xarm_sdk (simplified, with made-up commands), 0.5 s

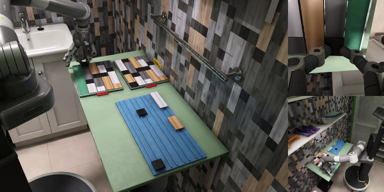R 541 307 57, -8 3 -100, -89 44 9, 17, tips 0 -22 176, 30 95 176, 0 18 179, -30 105 172. Base. Camera -162 -827 818, 58 53 -62, 70 -72 3
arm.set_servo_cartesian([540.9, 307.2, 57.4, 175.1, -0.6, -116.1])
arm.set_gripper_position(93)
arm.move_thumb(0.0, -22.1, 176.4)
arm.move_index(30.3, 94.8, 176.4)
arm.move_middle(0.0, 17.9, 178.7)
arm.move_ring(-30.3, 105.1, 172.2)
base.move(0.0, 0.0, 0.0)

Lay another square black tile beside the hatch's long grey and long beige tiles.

arm.set_servo_cartesian([541.2, 312.8, 56.8, 174.9, 0.3, -116.1])
arm.set_gripper_position(12)
arm.move_thumb(0.0, -7.0, 171.0)
arm.move_index(30.3, 94.7, 176.4)
arm.move_middle(0.0, -4.5, 168.9)
arm.move_ring(-30.3, 107.5, 170.6)
